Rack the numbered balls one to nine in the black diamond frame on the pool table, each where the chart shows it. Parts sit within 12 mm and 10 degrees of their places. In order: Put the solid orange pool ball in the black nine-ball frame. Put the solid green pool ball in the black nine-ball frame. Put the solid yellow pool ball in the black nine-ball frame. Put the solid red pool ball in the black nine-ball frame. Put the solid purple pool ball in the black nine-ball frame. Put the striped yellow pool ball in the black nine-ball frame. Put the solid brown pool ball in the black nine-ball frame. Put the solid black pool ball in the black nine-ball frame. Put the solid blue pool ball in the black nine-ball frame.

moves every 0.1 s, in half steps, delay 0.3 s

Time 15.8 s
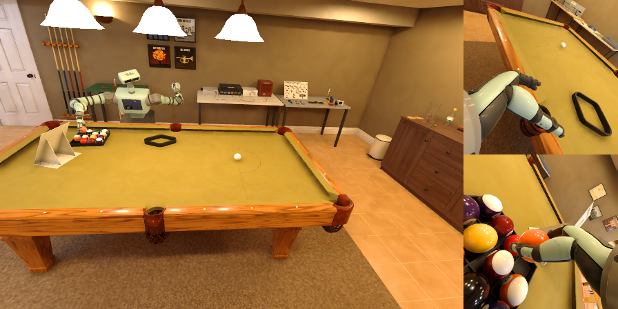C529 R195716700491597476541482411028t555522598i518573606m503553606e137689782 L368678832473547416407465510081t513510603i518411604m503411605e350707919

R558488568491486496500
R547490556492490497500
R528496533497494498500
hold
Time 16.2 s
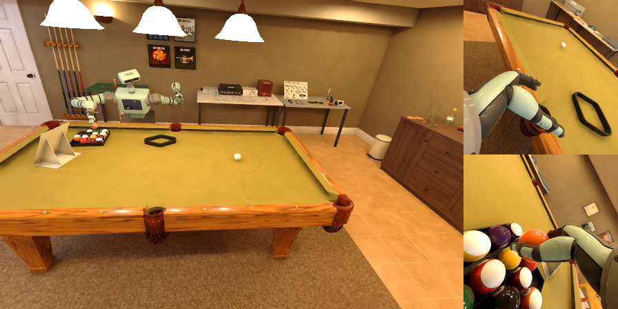C529 R209713716495594467550474418028t555522598i518573606m503553606e135688785 L368678832473547416407465510081t513510603i518411604m503411605e350707919

hold
hold
hold
hold
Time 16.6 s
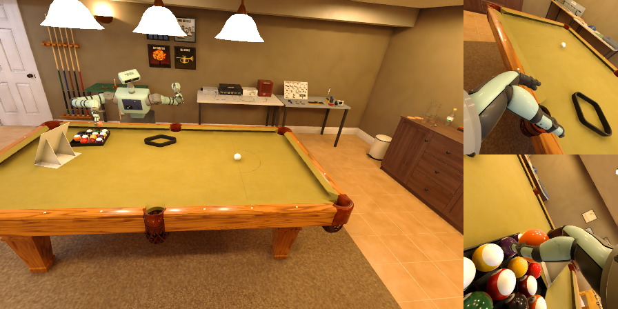C529 R214712721497593464553471420028t555522598i518573606m504553606e135688785 L368678832473547416407465510081t513510603i518411604m503411605e350707919

hold
R498502503
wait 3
B500503500
B502511501
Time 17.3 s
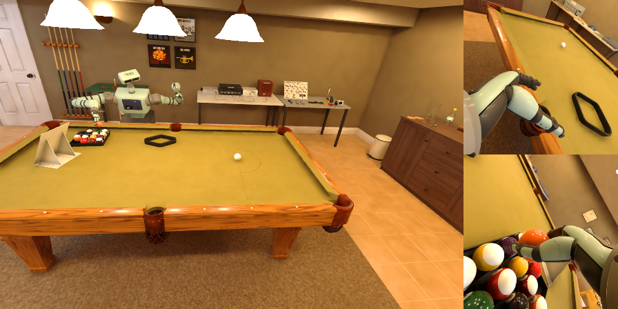C529 R214712722497593464553471420028t555522598i518573606m504553606e135688785 L368678832473547416407465510081t513510603i518411604m503411605e350707919

B504521501
B506532500
B507542500
B508550500
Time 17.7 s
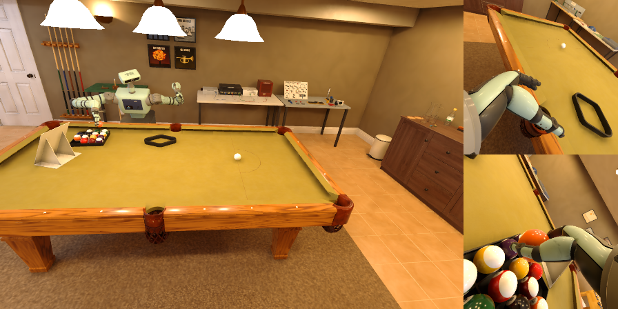C529 R217712722498593464553471420028t555522598i518573606m504553606e137688785 L370677832474547416407465510081t513510603i518411604m503411605e352707919

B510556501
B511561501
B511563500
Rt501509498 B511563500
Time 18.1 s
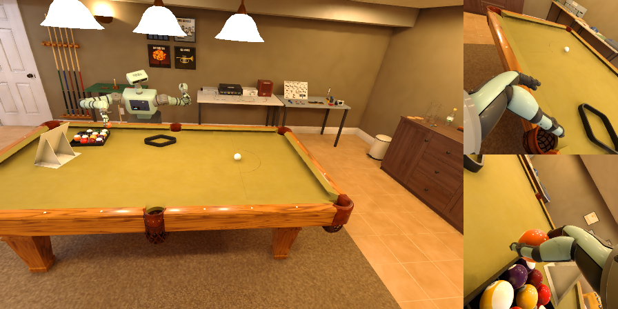C529 R238712721498593464553471420028t555522598i518573606m504553606e155689784 L391678831473547416407465510081t513510603i518411604m503411605e370707919

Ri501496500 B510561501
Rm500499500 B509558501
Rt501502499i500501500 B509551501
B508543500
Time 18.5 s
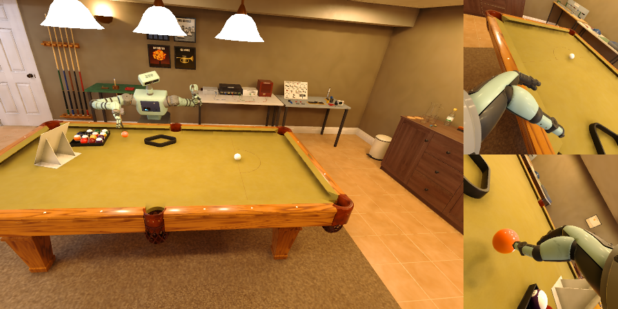C529 R266712719498593464553471420019t554529597i519569606m504551605e183688783 L420678830473547416407465510081t513510603i518411604m503411605e398707918

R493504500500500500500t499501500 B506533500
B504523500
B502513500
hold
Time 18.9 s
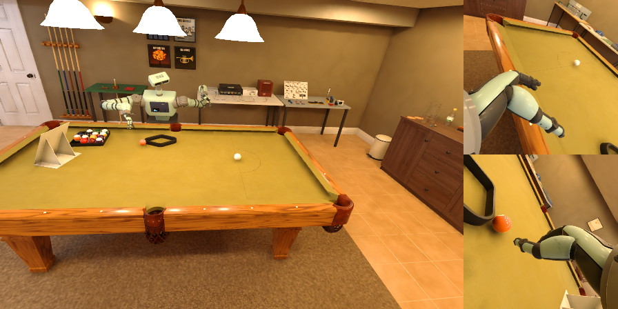C529 R288712719497593464553471420016t556531596i519570606m504550605e206688782 L442678829473547416407464510081t513510603i518411604m503411605e421707917

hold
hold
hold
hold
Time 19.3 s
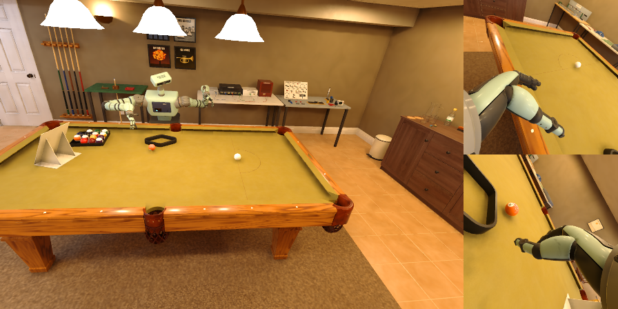C529 R293712719497593464553471421015t555532596i519570606m504550605e214689781 L447678830473547416407464510081t513510603i518411604m503411605e428708917

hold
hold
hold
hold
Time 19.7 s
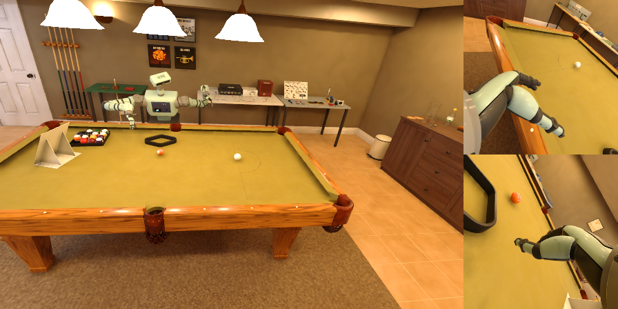C529 R292712719497593464553471420015t555532596i519570606m504550605e214689781 L446678829474547416407465510081t513510603i518411604m503411605e428708917

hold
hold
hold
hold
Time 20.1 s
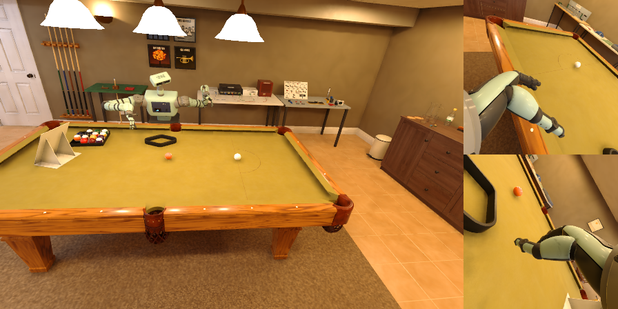C529 R292712719497593464553471420015t555532596i519570606m504550605e213689781 L445678829474547416407465510081t513510603i518411604m503411605e427708917

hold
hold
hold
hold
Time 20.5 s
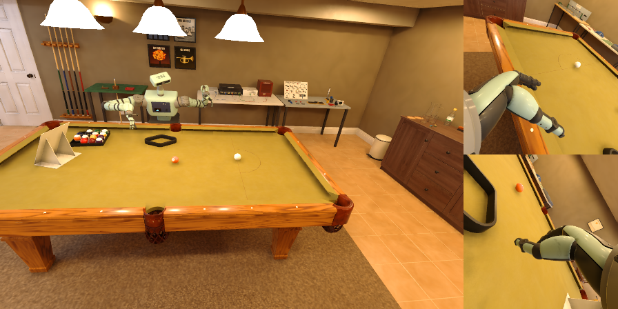C529 R292712719497593464553471421015t555532596i519570606m504550605e213689781 L445678829474547416407465510081t513510603i518411604m503411605e427708917

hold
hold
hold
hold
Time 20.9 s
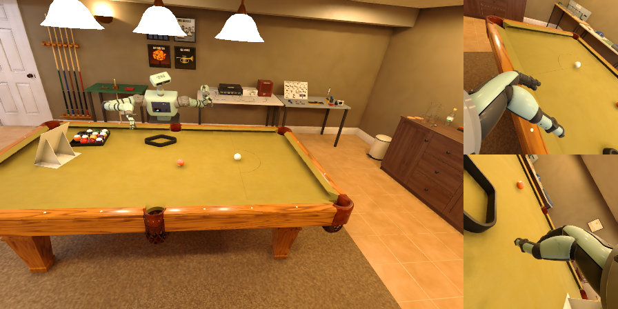C529 R292712719497593464553471421015t555532596i519570606m504550605e213689781 L446678829474547416407465510081t513510603i518411604m503411605e427708917

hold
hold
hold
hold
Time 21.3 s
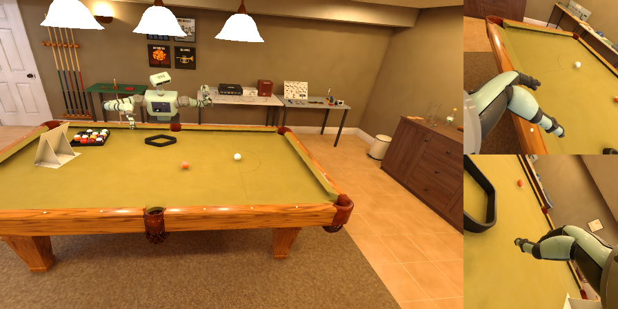C529 R292712719497593464553471421015t555532596i519570606m504550605e213689781 L446678829474547416407465510081t513510603i518411604m503411605e427708917

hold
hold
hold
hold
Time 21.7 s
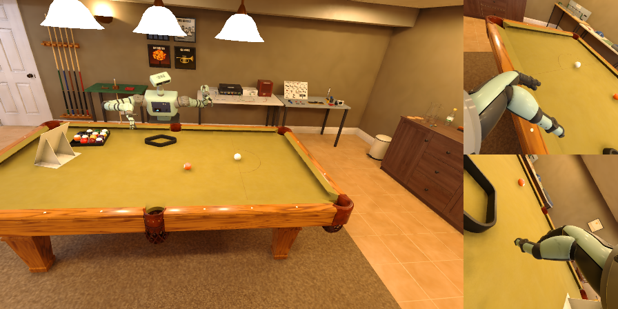C529 R292712719497593464553471421015t555532596i519570606m504550605e213689781 L446678829474547416407465510081t513510603i518411604m503411605e427708917

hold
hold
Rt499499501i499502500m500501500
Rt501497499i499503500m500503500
